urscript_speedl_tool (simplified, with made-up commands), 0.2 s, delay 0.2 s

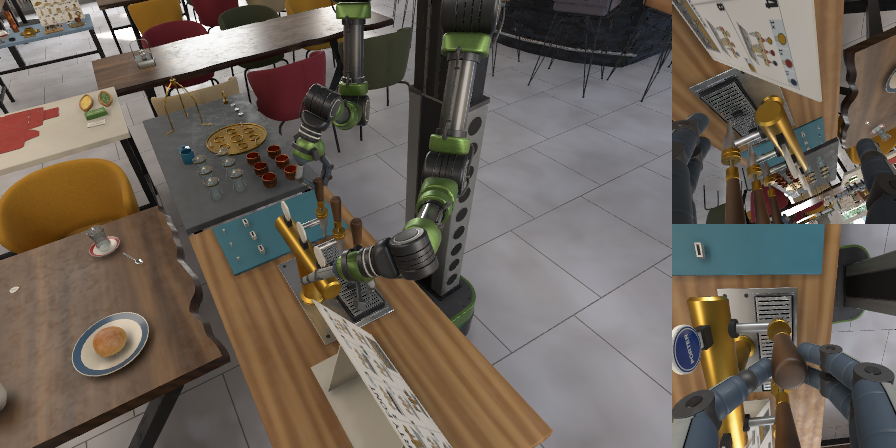R -113 695 984, 8 100 5, 84 -10 54, 20, tips 0 -17 144, 12 20 147, -12 20 147. L -53 710 614, -37 84 40, -93 -35 -11, 126, tips 0 75 146, 12 -74 147, -12 -74 147. Base. Camera 1003, -5 66 75, 100 8 0

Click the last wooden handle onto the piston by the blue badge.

right: speedl(in_tool([0.000, 0.000, 0.000, 0.00, 0.00, 0.00]), a=5)
right: rq_move(215)
right: set_thumb([0.000, -0.108, 0.045])
right: set_index([0.000, 0.100, 0.038])
right: set_middle([0.000, 0.095, 0.038])
left: speedl(in_tool([0.000, 0.000, 0.000, 0.00, 0.00, 0.00]), a=5)
left: rq_move(0)
left: set_thumb([0.000, 0.000, 0.000])
left: set_index([0.000, 0.000, 0.000])
left: set_middle([0.000, 0.000, 0.000])
set_base([0.000, 0.000, 0.00])
